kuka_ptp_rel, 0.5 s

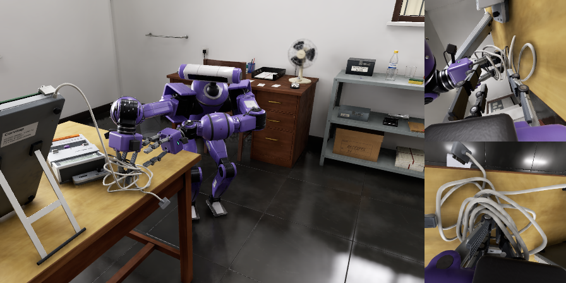R joints 124 79 -49 54 68 -101 -36, 794 -512 808, 19 -19 -96, 55 -79 26, 6. L joints 136 23 -79 82 13 -34 -12, 724 -416 849, 58 -80 -13, -4 13 -99, 56. Torso joints 102. Camera 1815 -474 1376, -88 26 -40, 28 96 1

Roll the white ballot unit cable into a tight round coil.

R: PTP_REL {A1 -0.02, A2 0.08, A3 0.04, A4 0.15, A5 0.03, A6 -0.04, A7 0.07}
R: GRIP(7.9)
L: PTP_REL {A1 -3.41, A2 -5.84, A3 3.09, A4 -9.66, A5 -8.26, A6 5.23, A7 1.44}
L: GRIP(40.3)
